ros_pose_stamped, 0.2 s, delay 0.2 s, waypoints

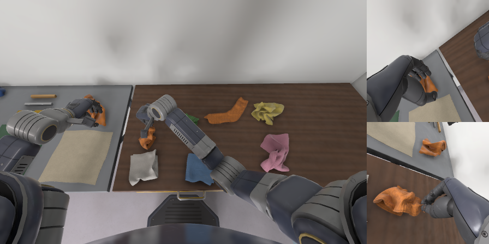R 474 159 873, 13 -7 -99, 46 89 0, 0, tips 16 40 125, 22 51 126, 8 51 126, -12 47 122, -28 49 109. L 435 341 982, 20 0 -98, -98 -2 -20, 40, tips 15 -19 125, 21 -74 125, 4 -74 125, -12 -75 122, -27 -77 109. Base. Head 0 57. Camera 102 2 1471, 54 0 -84, 0 -100 0
right_pose: {position: {x: 0.4741, y: 0.1590, z: 0.8729}, orientation: {x: 0.235, y: 0.969, z: -0.018, w: 0.072}}
right_gripper: {position: 0.0000}
right_thumb: {thumb_x: 0.0162, thumb_y: 0.0404, thumb_z: 0.1251}
right_index: {index_x: 0.0223, index_y: 0.0515, index_z: 0.1261}
right_middle: {middle_x: 0.0081, middle_y: 0.0511, middle_z: 0.1261}
right_ring: {ring_x: -0.0125, ring_y: 0.0469, ring_z: 0.1218}
right_little: {little_x: -0.0278, little_y: 0.0488, little_z: 0.1087}
left_pose: {position: {x: 0.4354, y: 0.3414, z: 0.9825}, orientation: {x: -0.710, y: 0.698, z: -0.071, w: 0.069}}
left_gripper: {position: 0.0404}
left_thumb: {thumb_x: 0.0151, thumb_y: -0.0190, thumb_z: 0.1245}
left_index: {index_x: 0.0212, index_y: -0.0744, index_z: 0.1254}
left_middle: {middle_x: 0.0039, middle_y: -0.0744, middle_z: 0.1251}
left_ring: {ring_x: -0.0123, ring_y: -0.0748, ring_z: 0.1216}
left_little: {little_x: -0.0275, little_y: -0.0772, little_z: 0.1089}
base: {forward: 0.0000, left: 0.0000, turn_left: 0.000}
head: {pan: -0.001, tilt: 1.001}

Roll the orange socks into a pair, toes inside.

right_pose: {position: {x: 0.4736, y: 0.1587, z: 0.8843}, orientation: {x: 0.234, y: 0.968, z: -0.023, w: 0.091}}
right_thumb: {thumb_x: 0.0205, thumb_y: 0.0818, thumb_z: 0.1012}
right_index: {index_x: 0.0182, index_y: 0.0270, index_z: 0.1139}
right_middle: {middle_x: 0.0051, middle_y: 0.0393, middle_z: 0.1187}
right_ring: {ring_x: -0.0125, ring_y: 0.0464, ring_z: 0.1217}
right_little: {little_x: -0.0277, little_y: 0.0488, little_z: 0.1087}
left_pose: {position: {x: 0.4354, y: 0.3412, z: 0.9826}, orientation: {x: -0.710, y: 0.698, z: -0.071, w: 0.069}}
left_gripper: {position: 0.0402}
left_thumb: {thumb_x: 0.0153, thumb_y: -0.0186, thumb_z: 0.1241}
left_index: {index_x: 0.0213, index_y: -0.0747, index_z: 0.1255}
left_middle: {middle_x: 0.0038, middle_y: -0.0747, middle_z: 0.1250}
left_ring: {ring_x: -0.0123, ring_y: -0.0749, ring_z: 0.1216}
left_little: {little_x: -0.0277, little_y: -0.0767, little_z: 0.1092}
base: {forward: -0.0008, left: 0.0000, turn_left: 0.000}
